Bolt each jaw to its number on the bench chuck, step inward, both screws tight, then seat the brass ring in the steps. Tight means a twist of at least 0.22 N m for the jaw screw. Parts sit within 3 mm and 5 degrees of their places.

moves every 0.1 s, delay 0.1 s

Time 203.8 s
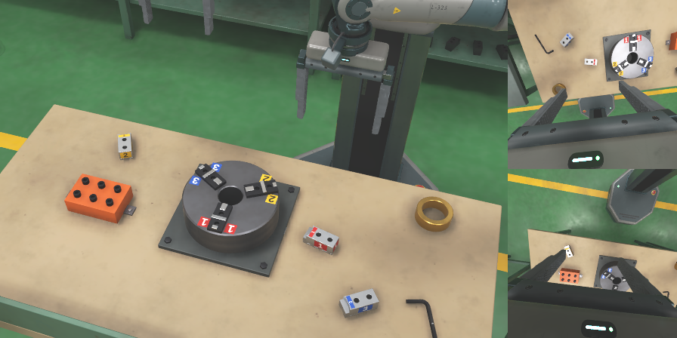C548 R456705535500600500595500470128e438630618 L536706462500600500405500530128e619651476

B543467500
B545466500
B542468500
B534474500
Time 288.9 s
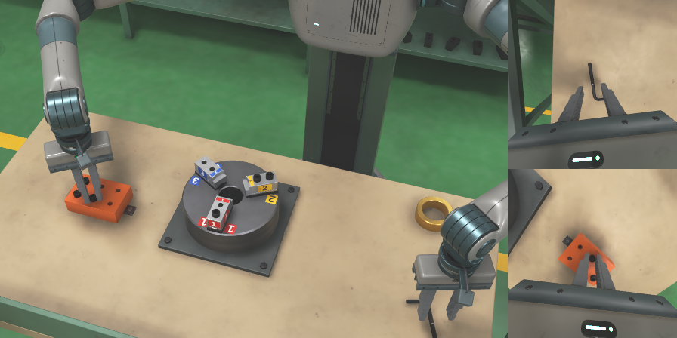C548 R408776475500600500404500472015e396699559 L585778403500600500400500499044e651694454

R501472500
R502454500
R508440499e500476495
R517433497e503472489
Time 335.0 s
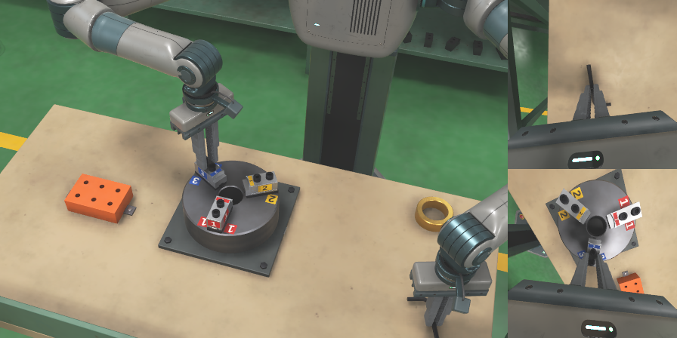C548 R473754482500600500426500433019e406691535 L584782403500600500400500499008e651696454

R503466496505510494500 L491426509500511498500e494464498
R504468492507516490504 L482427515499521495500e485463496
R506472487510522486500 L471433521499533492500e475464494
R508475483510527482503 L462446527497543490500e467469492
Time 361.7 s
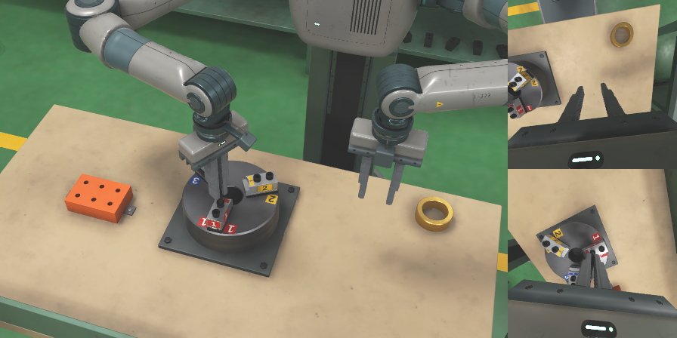C548 R480749456500600499422500437008e420687517 L557741446500600500595500470042e641664454

R500502501501506500500
R500502501501506501500
R500503501500506501500
R501503502500507500500
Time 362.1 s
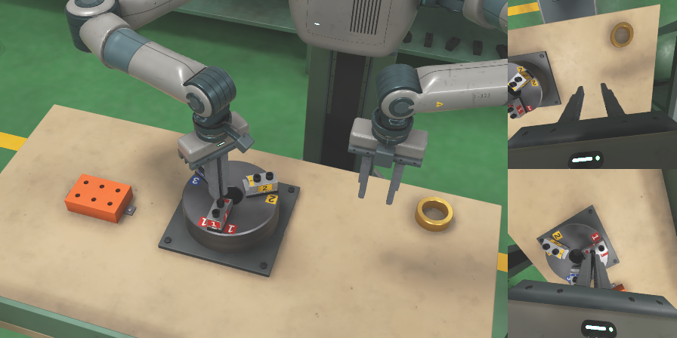C548 R480749456500600500418500443008e420687516 L556741446500600500595500470042e641664454

R501503502500508500500
R501504502500508500500
R501504502501509500500
R501503501501509500500
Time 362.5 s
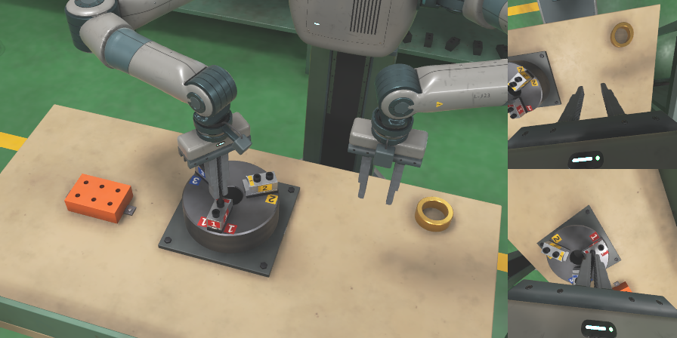C548 R480749456500600499414500450008e420687517 L556741446500600500595500470042e641664454

R501503501501509500500
R501504501500509500500
R501504501500509500500
R501504501500509500500
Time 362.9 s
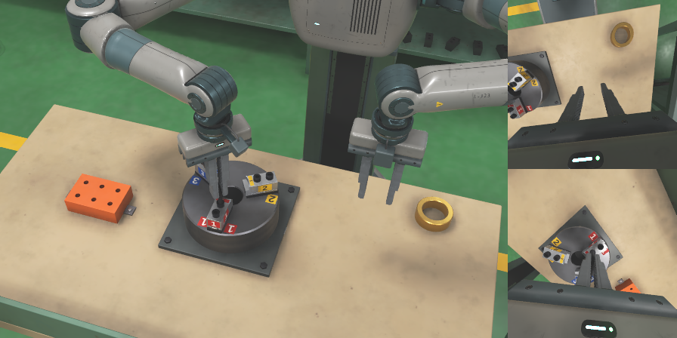C548 R480749456500600500409500459008e420687516 L556741446500600500595500470042e641664454

R501504501500509500500
R501504501500508500500
R501504501500508500500
hold
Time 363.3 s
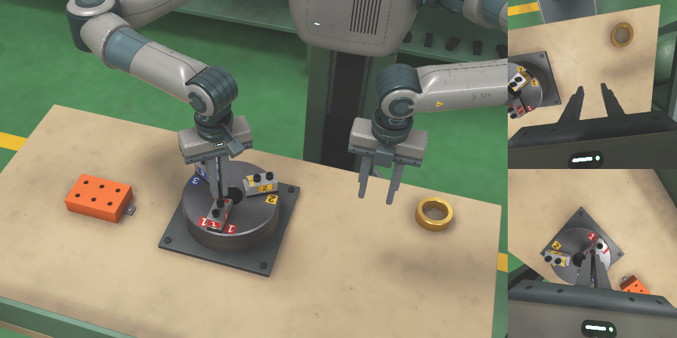C548 R480749456500600499405500468008e420687516 L556741446500600500595500470042e641664454

hold
hold
hold
R500502500500504500500
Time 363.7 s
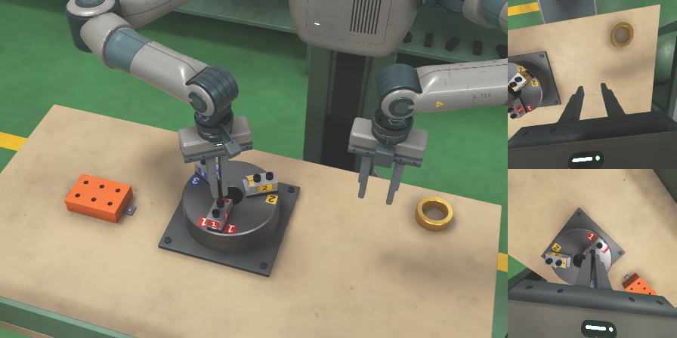C548 R480749456500600499404499472008e420687516 L556741446500600500595500470042e641664454

R500501500500508500500
R501501500500511500500
R502501500500511500500
R503501501500511500500
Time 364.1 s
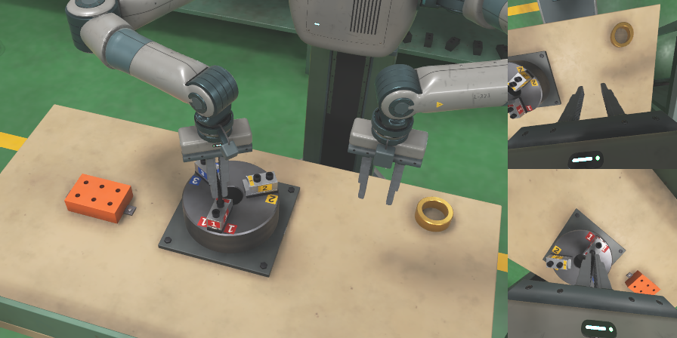C548 R480749456500600500402500481008e420687516 L556741446500600500595500470042e641664454

R503501502500511500500e501498499
R503501503500512499500
R502501503500512499500
R501501503500511499500
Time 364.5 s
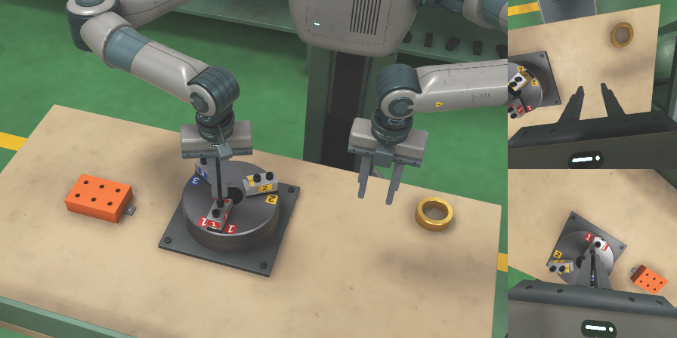C548 R480749456499600499400499494008e420686516 L556741446500600500595500470042e641664454

R500501502500511500500
R500501501501511500500
R500501500501511500500
R500501499501511500500
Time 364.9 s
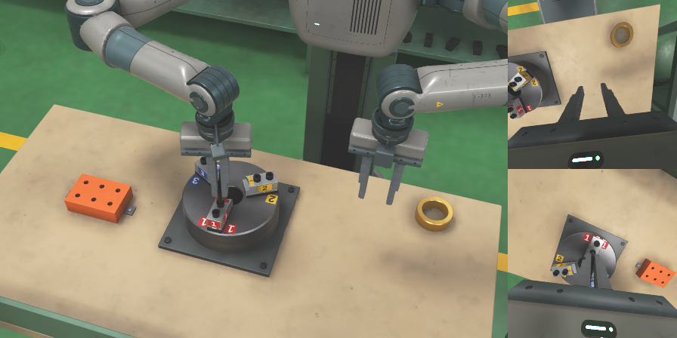C548 R481749456500600500400500506008e420686516 L557741446500600500595500470042e641664454

R501501499500511500500
R501501500499512500500
R501502501499512500500
R501503501499512500500
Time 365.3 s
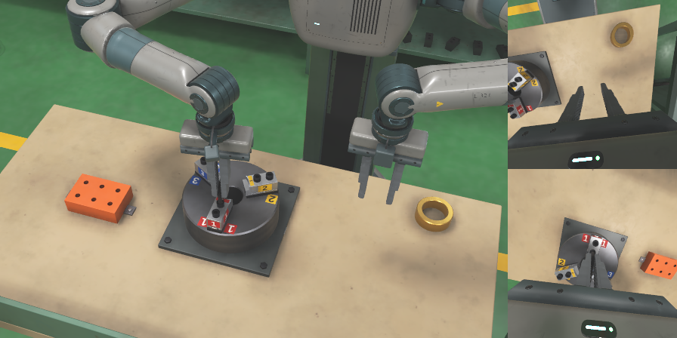C548 R481749456500600500402500519008e421686516 L556741446500600500595500470042e641664454

R501503501500511500500
R501503501500510500500
R501503501500508500500
R501503501500507500500
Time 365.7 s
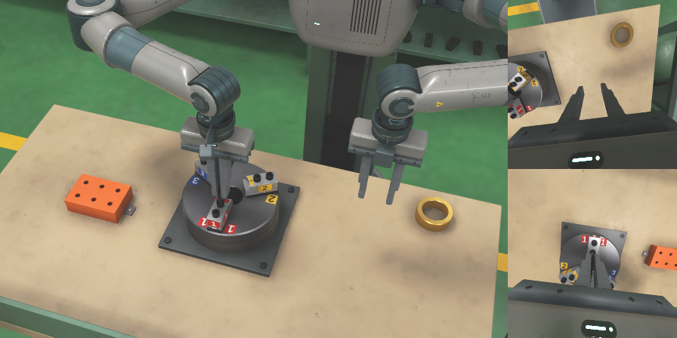C548 R481749456500600500405500531008e421686516 L556741446500600500595500470042e641664454

R501503501500506500500
R501503501500506499500
R501503501500506499500
R501503501500506499500
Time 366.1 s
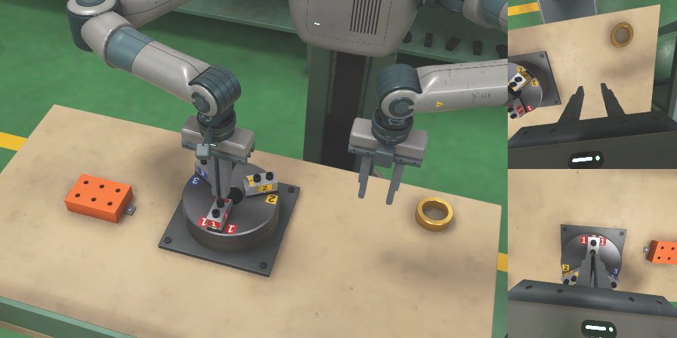C548 R481749456500600499408500538008e421686516 L556741446500600500595500470042e641664454

R501503501501506500500
R501503501501507500500
R501503500500508500500
R501499501500508500500
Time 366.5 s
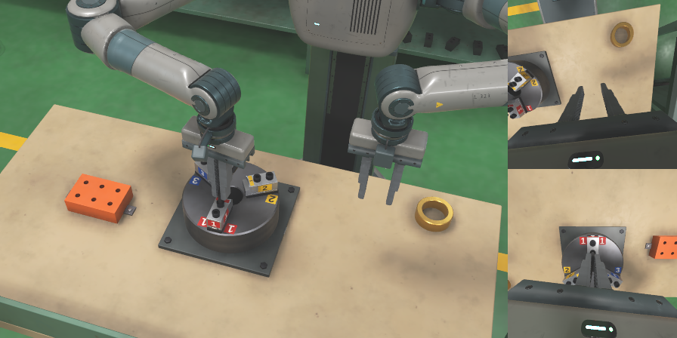C548 R481750456500600500411500545008e421686516 L556741446500600500595500470042e641664454

R501498501499508500500
R501498501499509500500
R501498501500509500500
R501498501500509500500
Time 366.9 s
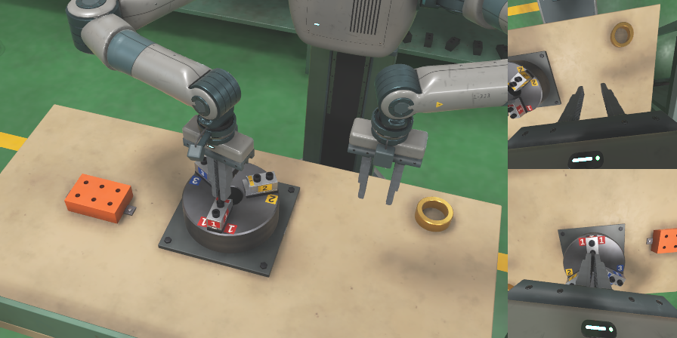C548 R481750456500600500415500553008e421686516 L556741446500600500595500470042e641664454

R501498501500509500500
R501498501499508500500
R501498501499506500500
R501499501500499500500
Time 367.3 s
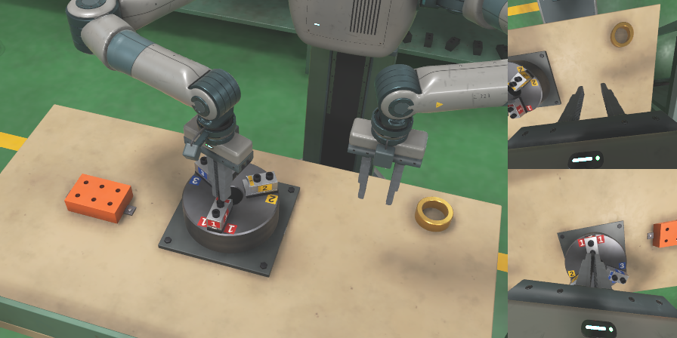C548 R481750456500600500420500560008e421686516 L556741446500600500595500470042e641664454

hold
hold
hold
hold
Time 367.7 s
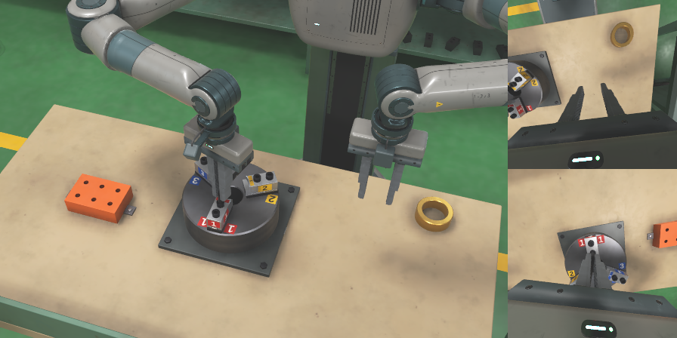C548 R481750456500600500419500559008e421687516 L556741446500600500595500470042e641664454

R500498501500499500500
R500497501500498500500
R500494501
R500491502
R500488501
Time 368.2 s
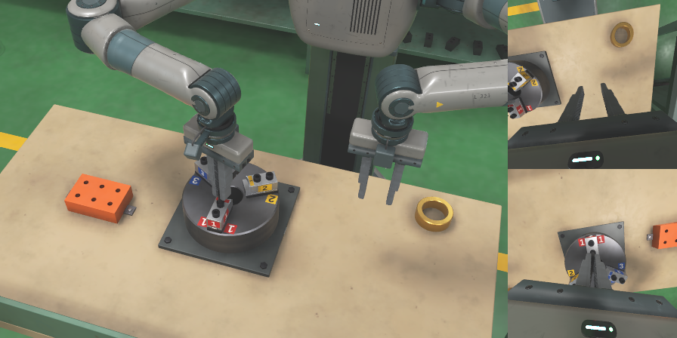C548 R481749456500600500418500557008e421686515 L556741446500600500595500470042e641664454

R501488502500499500500
R504490504500494500500
R508494507500486500500
R515497512500473500500
